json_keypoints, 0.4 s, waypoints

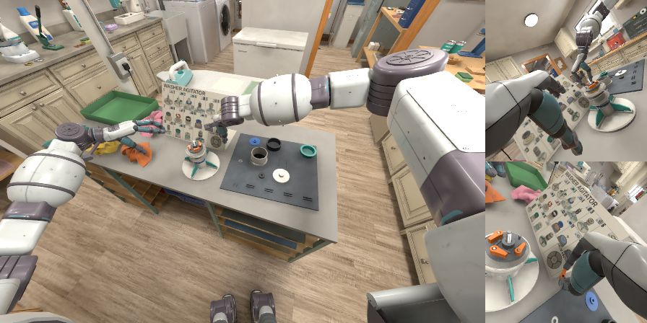R 742 24 139, 1 -1 -100, 96 28 1, 10, tips 22 36 153, 23 78 155, 9 56 79. L 716 345 174, 22 -55 -80, -31 74 -60, 119, tips 21 14 152, 30 -130 154, 6 -130 154. Base. Head -6 52. Camera 147 -9 702, 61 -7 -79, -11 -99 0
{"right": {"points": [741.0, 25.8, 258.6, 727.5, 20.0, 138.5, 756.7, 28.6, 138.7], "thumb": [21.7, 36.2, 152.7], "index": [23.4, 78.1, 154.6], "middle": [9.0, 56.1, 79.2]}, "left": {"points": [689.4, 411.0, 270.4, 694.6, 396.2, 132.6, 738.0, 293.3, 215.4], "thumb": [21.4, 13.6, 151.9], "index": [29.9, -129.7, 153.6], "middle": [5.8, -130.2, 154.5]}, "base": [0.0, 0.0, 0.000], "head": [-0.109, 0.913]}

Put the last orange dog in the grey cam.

{"right": {"points": [734.9, 74.7, 289.0, 728.5, 67.2, 169.0, 742.1, 81.8, 169.0], "thumb": [22.4, 45.0, 150.9], "index": [24.5, 70.4, 152.7], "middle": [9.0, 56.2, 79.0]}, "left": {"points": [690.0, 411.2, 271.1, 695.3, 396.5, 133.3, 738.6, 293.6, 216.1], "thumb": [21.4, 13.5, 151.9], "index": [29.9, -129.6, 153.6], "middle": [5.8, -130.1, 154.5]}, "base": [0.2, 0.1, 0.000]}
